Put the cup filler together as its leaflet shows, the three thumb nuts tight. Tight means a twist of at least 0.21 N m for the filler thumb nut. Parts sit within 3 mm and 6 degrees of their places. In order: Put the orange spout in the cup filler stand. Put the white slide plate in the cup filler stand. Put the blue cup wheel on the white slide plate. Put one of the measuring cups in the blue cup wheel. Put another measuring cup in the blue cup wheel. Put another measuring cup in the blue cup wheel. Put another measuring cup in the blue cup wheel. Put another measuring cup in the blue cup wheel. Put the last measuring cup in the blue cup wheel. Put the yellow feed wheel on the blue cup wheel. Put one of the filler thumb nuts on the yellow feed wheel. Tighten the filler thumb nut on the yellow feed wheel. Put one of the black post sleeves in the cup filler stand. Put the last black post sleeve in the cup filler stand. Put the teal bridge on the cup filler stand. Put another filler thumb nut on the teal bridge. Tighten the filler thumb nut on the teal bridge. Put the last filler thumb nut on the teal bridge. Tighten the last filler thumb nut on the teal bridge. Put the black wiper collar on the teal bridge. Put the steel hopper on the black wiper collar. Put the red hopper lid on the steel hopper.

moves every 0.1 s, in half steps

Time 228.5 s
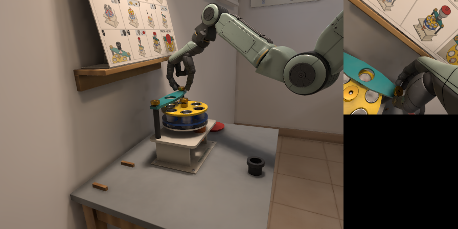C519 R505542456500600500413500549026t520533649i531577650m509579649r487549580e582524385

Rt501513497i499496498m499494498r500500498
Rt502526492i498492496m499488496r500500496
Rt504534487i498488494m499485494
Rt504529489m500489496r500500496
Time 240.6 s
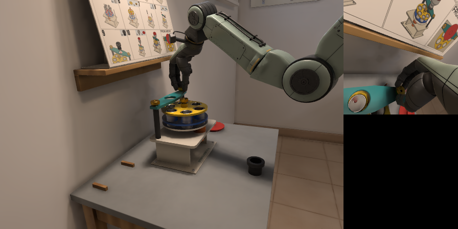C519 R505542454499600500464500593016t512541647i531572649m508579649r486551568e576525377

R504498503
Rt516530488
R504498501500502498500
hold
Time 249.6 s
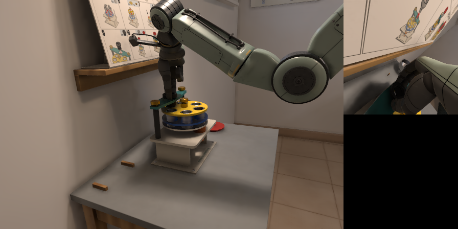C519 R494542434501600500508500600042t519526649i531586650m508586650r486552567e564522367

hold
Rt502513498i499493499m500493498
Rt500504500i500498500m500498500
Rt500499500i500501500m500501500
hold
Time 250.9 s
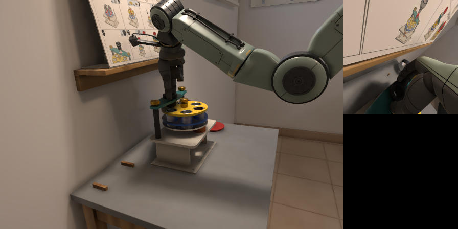C519 R494542434501600500507500600054t519520649i531594650m508592650r486552567e564522367

R506468503t500498500i500501500m500502500r500498504
R515464515502496500500t500495500i500504500m500505500r500497507
R527468530502492500500t500492500i500507500m500508500r500497509
R538478546502488500500t500490500i500510500m500510500r500498508
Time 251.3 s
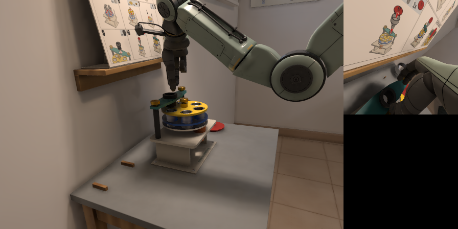C519 R499534438501600501503499600065t519514649i531599650m508598650r486549575e564522369

R544488559502484500500t500489500i500511500m500511500
R544500568502480500500t500488500i500511500m500511500r500500503
R542510569502480500500t501488500i500511500m500511500
R540522567502482500500t501488500i500511500m500511500r500500501
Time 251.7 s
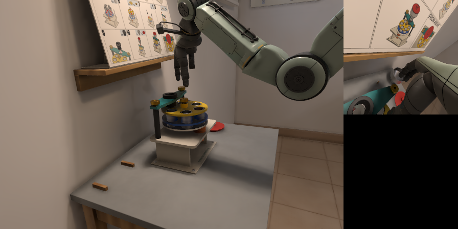C519 R508535453500600502489498599094t519500649i531613650m508612650r486548579e571524375

R536530566502482502500t500489500i499509500m500511500
R530536567502482502500t500492499m500509499
R522540567502484500500i500504499
R514544566504486501500i500503500
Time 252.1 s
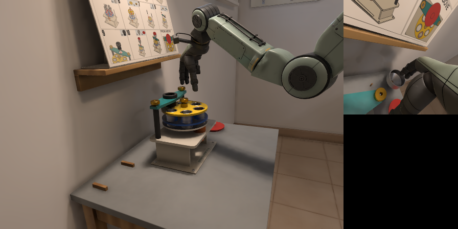C519 R514543468500600503476497597113t519490648i531621650m508622650r487548579e578525380

R508546567504488503500
R501546567502490502500
R495546568502492500500
R489546567504494501500
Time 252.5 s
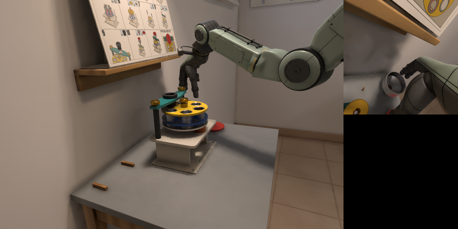C519 R514553481499600503469497595114t519490648i531623650m508623649r487548579e580521387

R486546564504494503500
R484544562
R485540556502498500500
R486532542
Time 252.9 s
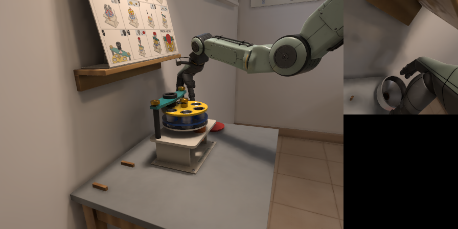C519 R512562495499600504466496594114t519490648i531623650m508623649r487548579e577514396

R489524526
R494512511
hold
R498498500
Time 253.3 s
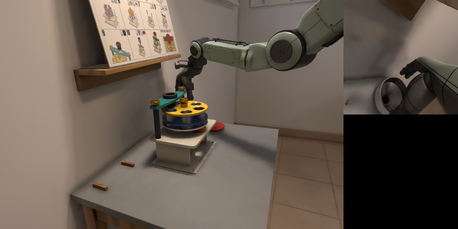C519 R510565499499600504466495594114t519490648i531623650m508623649r487548579e575511399

hold
R498504500
R498516500502498500500
R500526498t500505501i500498500m500497500
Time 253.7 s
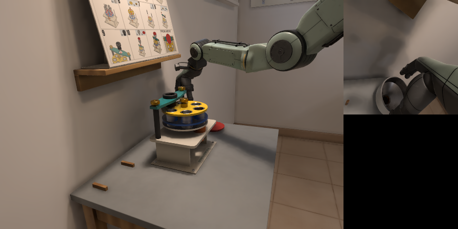C519 R510568499498600505465494593114t519490648i531623650m508623649r487548579e575511399

R500528498t500508501i500494500m500493500
R500524500t500511501i500492500m500490501
R500512500t500511500i500491500m500489501
R500504500t500508500i500490500m500495500
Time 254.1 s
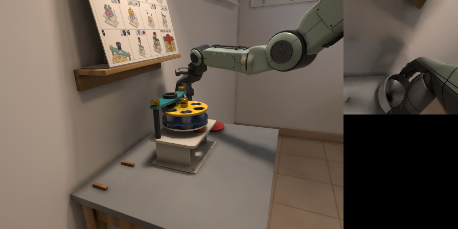C519 R510572499498600505465494593096t520500649i530614650m508614650r487548579e576511399

Rt500502500i500500501m500499500
Rt500510502i500499501m500496500r500501498
Rt500517502i500495501m500493500r500500496
Rt500518502i499492501m500491500
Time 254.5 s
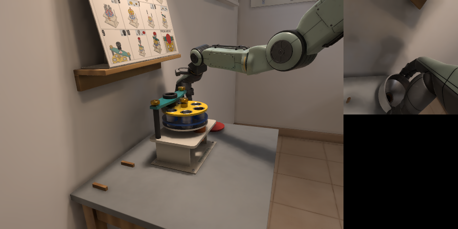C519 R510572499498600505465494593094t520501649i531614651m508614650r486549577e576511399

Rt500517501r500500497
Rr500500497
Rr500500497
Rr500501497
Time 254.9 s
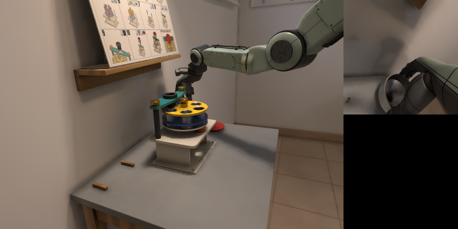C519 R510572499498600505465494593093t519502650i531614651m508614650r487548573e576511399

R500496500r500501497
R500482500
R500462498r500501497
R508446491
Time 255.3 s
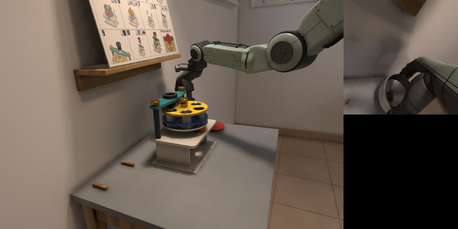C519 R510567498498600506465494593093t519502650i531614651m508614650r486550570e576512398

R516438481
R527438466t501516501r500501498
R533442455498502500500
R535440446498506500500
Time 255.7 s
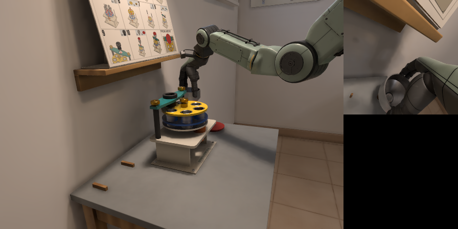C519 R516553491498600506466494594093t520501650i531614651m508614650r486551567e580518393

R535434435498508500500
R530428430498508500500
R522424427498508498500
R514422425498510498500
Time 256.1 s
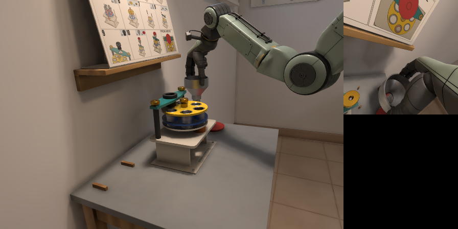C519 R522537475498600506472493596093t520501650i530613651m508614650r486551567e582524385

R506422424498510500500
R497424420498510500500
R488430416498510498500
R473438415496510497500
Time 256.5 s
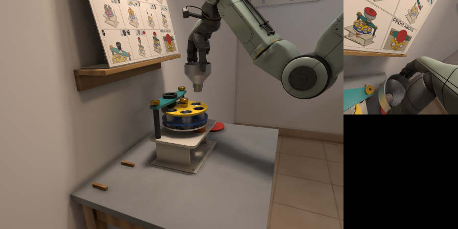C519 R521522458498600507480493598093t520501650i530613651m508614650r486551567e578525380

R457446416496512497500
R440458421498512498500
R426470429498512500500
R420484438498514500500
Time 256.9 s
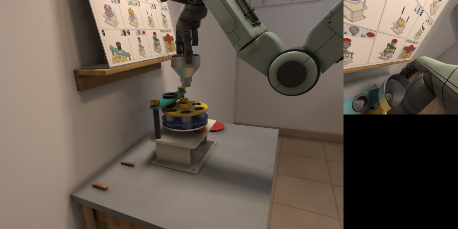C519 R509514443499600506488494599093t520501650i530613651m508614650r486551567e566521375

R421500446500516500500
R435510459500514500500
R456512473498510500500
R478510488
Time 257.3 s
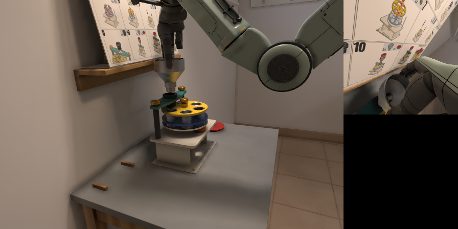C519 R495516434500600505499495600093t520501650i530613651m508614650r486551567e557516370

R493504497
hold
hold
R500502500
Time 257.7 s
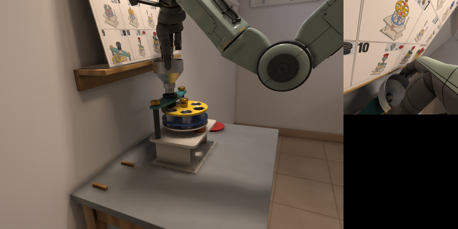C519 R494516433500600505499495600093t520501650i530613651m508614650r486551567e557516370

R498508500
R498514500
R500520500
R502520500
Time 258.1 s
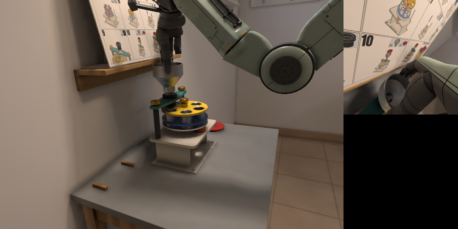C519 R494519433500600505499495600093t520501650i530613651m508614650r486551567e558517369

R502516500
R500508500
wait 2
R500500500t500512500i500495500m500493500
Rt500504500i500498500m500498500
Rt500499500i500501500m500501500
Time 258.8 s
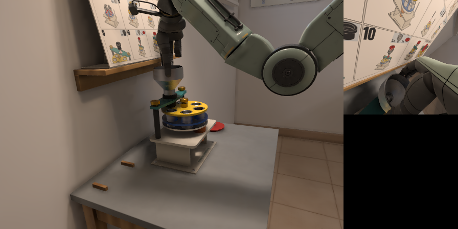C519 R494522433500600505499495600095t520500649i531614650m508614650r486551567e559518369

hold
Ri500501500m500501500
Rt500500501i500501500m500501500
Rt500499500i500502500m500502500
Rt500499500
R500496500i500500501
R500484500t500498500i499500500m500502500r500498505
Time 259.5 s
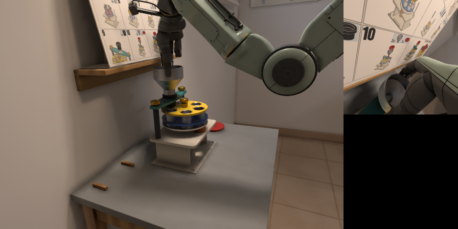C519 R494522433500600505499495600100t520498650i531617651m508617650r486551567e559518369

R502470500t500497500i500500499r500497508
R510462502498496500500t500497499i500501499m500501500r500498510
R522462504500490500500m500498500r500499508
R537474509500482500500t500503499i500498500m500495500r500500505
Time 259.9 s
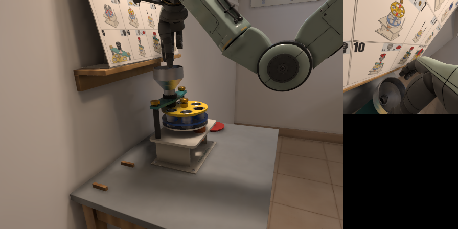C519 R496514434500600505495495600103t520496649i531617650m508618650r486548577e558516371

R550492516500478502500t500507500i500494500m500491500
R556512525500478502500t500510500i500491500m500490500
R557530531498478500500t500510500i500490500m500489500
R556550539498480500500t500511500i500489500m500489500
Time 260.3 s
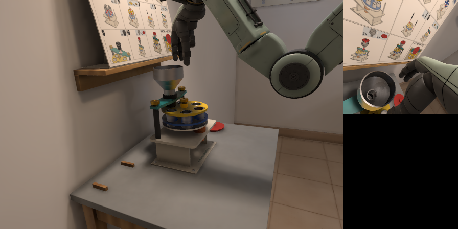C519 R508516439498600504478495597084t520505649i531608650m508607650r486548580e568522374

R550562546498484500500t500511500i500489500m500489500
R544566547500488500500t500511500i500489500m500489500
R538568548500490500500t500510500i500489500m500489500
R536572548500490500500t500509500i500489500m500489500
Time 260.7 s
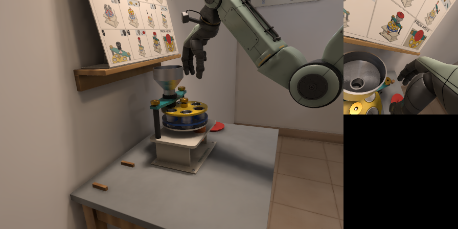C519 R517528448498600503469496595060t520516649i531596650m508595650r486548580e581529374

R536572548500492500500t500509500i500489500m500489500
R534572547500492500500t500509500i500495500m500495500
R531574549500492498500t500508500i500495500m500495500
R531574549500492498500t500503500i500496500
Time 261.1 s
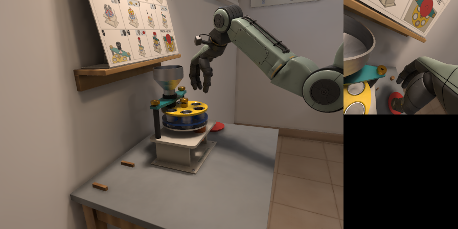C519 R525546460499600502461498592037t520528649i531585650m508583650r486548580e589532374

R532574547500492500500i500498500
R532572547500492500500t500506499i500496499m500496499r500500499
R529572548500492500500t500502500i500499500m500499500r500500501
R529574548500494500500m500501500r500500501
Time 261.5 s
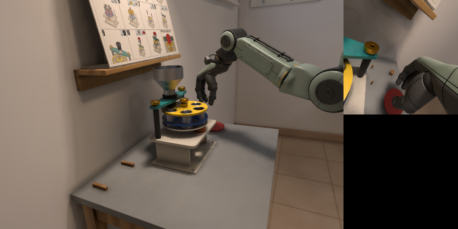C519 R532563470499600501455499589028t520533648i531580650m508579650r486548579e594532376

R528574546500494500500r500500501
R527572542500492500500
R523566539502494500500t500499500
R517552530502496500500
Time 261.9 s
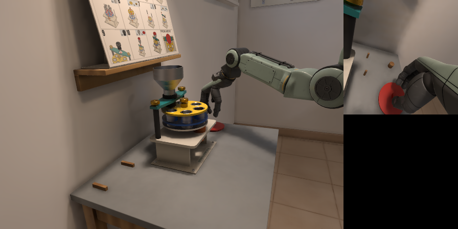C519 R538579479500600500451500587031t520531649i531581650m508581650r486548580e597531380

R511536518
R504516509
R502504502
hold
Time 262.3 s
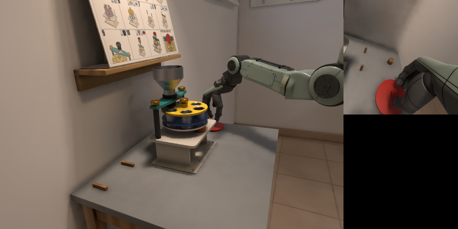C519 R540583482499600500450500586032t520531649i531581650m508581650r486548580e597531381

hold
R498512498
R500526498t500502500i500498500m500498500
R500530498t500506500i500494500m500494500
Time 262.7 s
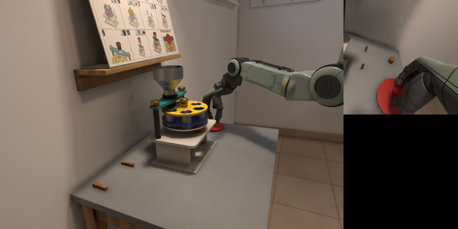C519 R540586482500600500450499586031t520531649i531581650m508581650r486548580e597531381

R500524500t500509500m500491500
R500514500t500505500i500494500m500495500
R500504500i500494500m500494500
Rt500504499i500497499m500498499r500500499
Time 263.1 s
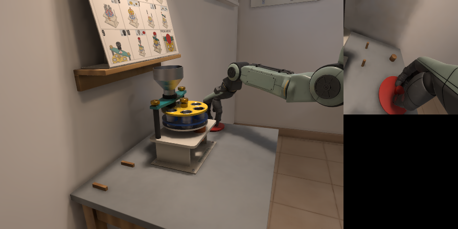C519 R540590482499600500450499586020t520536649i531575650m508575650r486548580e597531381

Rt501512497i499495498m500495498r500500497
Rt502519494i499494497m499493496r500500496
Rt501514496i499495498m500495497
Rt501512496r500500496
